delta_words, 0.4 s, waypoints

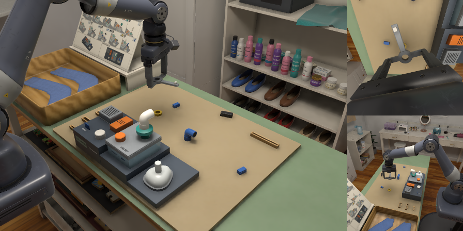R -64 538 1045, 1 100 1, -45 1 -89, 89. Base. Camera 716, -1 56 83, 100 2 0

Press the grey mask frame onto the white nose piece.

R right 5 up 45 near 117 ccw 24 close 10 B500500500
